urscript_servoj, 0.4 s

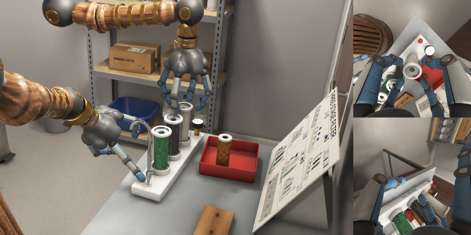R joints 30 40 -132 89 -13 -33 94, 420 182 924, 34 61 -72, 72 32 62, 56, tips 0 -38 179, 144 0 159, 0 38 179, -153 0 151. L joints 64 17 -72 96 16 -101 -94, 587 282 1033, 0 0 -100, 26 96 0, 73, tips 0 46 179, 46 0 179, 0 -46 179, -47 0 179. Torso joints 725. Camera 708 -838 1564, -11 88 -46, 99 15 4
servoj([0.5163, 0.6987, -2.3059, 1.5538, -0.2334, -0.5765, 1.6411]) # right
rq_move(182) # right
set_thumb([0.000, -0.038, 0.179]) # right
set_index([0.144, 0.000, 0.159]) # right
set_middle([0.000, 0.038, 0.179]) # right
set_ring([-0.153, 0.000, 0.151]) # right
servoj([1.1128, 0.2898, -1.2622, 1.6791, 0.2840, -1.7629, -1.6457]) # left
rq_move(160) # left
set_thumb([0.000, 0.046, 0.179]) # left
set_index([0.046, 0.000, 0.179]) # left
set_middle([0.000, -0.046, 0.179]) # left
set_ring([-0.047, 0.000, 0.179]) # left
set_torso([0.725])

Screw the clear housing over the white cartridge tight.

servoj([0.5298, 0.6941, -2.3062, 1.5481, -0.2348, -0.5498, 1.6539]) # right
rq_move(181) # right
set_index([0.146, 0.000, 0.158]) # right
set_ring([-0.156, -0.003, 0.146]) # right
servoj([0.9866, 0.2202, -1.0661, 1.6779, 0.1989, -1.7848, -0.9096]) # left
set_index([0.047, 0.000, 0.179]) # left
set_torso([0.724])
